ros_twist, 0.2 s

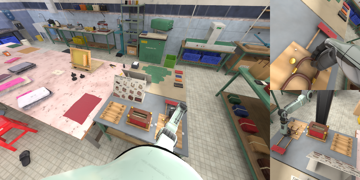R 693 -143 31, -32 -2 -95, 94 6 -32, 7, tips 20 42 148, 31 68 150, 8 68 149, -13 48 72. Base. Head 23 46. Camera 105 31 940, 64 27 -72, 39 -92 0

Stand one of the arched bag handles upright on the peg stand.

twist: {linear: {x: 0.003, y: 0.002, z: 0.028}, angular: {x: 0.01, y: -0.29, z: 0.00}}
gripper: {position: 0.000}
thumb: {thumb_x: 0.000, thumb_y: 0.000, thumb_z: 0.000}
index: {index_x: 0.000, index_y: 0.000, index_z: 0.000}
middle: {middle_x: 0.000, middle_y: 0.000, middle_z: 0.000}
ring: {ring_x: 0.000, ring_y: 0.003, ring_z: -0.007}
cmd_vel: {linear: {x: 0.000, y: 0.000}, angular: {z: 0.00}}
head: {pan: 0.00, tilt: 0.00}
